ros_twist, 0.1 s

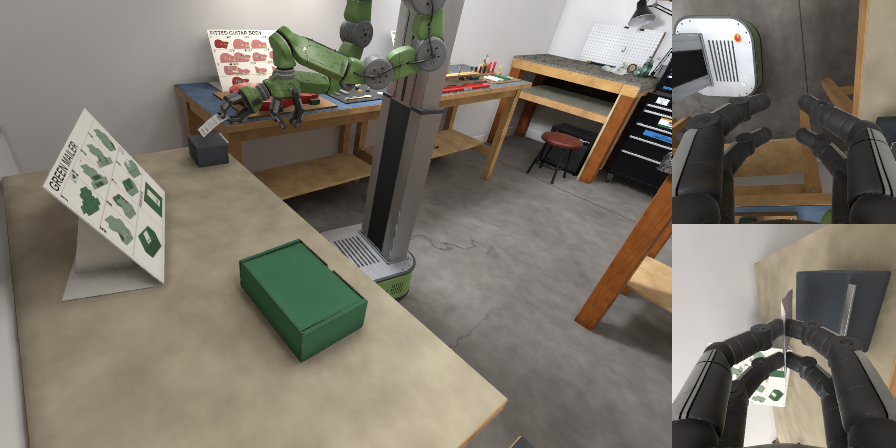R 633 -88 156, 90 7 -44, -44 -4 -90, 0, tips 19 -5 145, 18 5 145, -18 5 146, -18 -5 146. L 445 48 165, -7 0 -100, 100 -1 -7, 24, tips 19 20 147, 18 -20 147, -18 -19 147, -18 20 147. Base. Camera 913 1239 611, -42 -72 -56, -89 45 9

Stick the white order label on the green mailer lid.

right_twist: {linear: {x: -0.058, y: 0.025, z: 0.001}, angular: {x: 0.01, y: -0.04, z: 0.00}}
right_gripper: {position: 0.000}
right_thumb: {thumb_x: 0.000, thumb_y: 0.000, thumb_z: 0.000}
right_index: {index_x: 0.000, index_y: 0.000, index_z: 0.000}
right_middle: {middle_x: 0.000, middle_y: 0.000, middle_z: 0.000}
right_ring: {ring_x: 0.000, ring_y: 0.000, ring_z: 0.000}
left_twist: {linear: {x: 0.000, y: 0.000, z: 0.000}, angular: {x: 0.00, y: 0.00, z: 0.00}}
left_gripper: {position: 0.021}
left_thumb: {thumb_x: 0.000, thumb_y: -0.030, thumb_z: 0.000}
left_index: {index_x: 0.000, index_y: 0.028, index_z: -0.003}
left_middle: {middle_x: 0.000, middle_y: 0.030, middle_z: -0.005}
left_ring: {ring_x: 0.000, ring_y: -0.027, ring_z: -0.005}
cmd_vel: {linear: {x: 0.000, y: 0.000}, angular: {z: 0.00}}
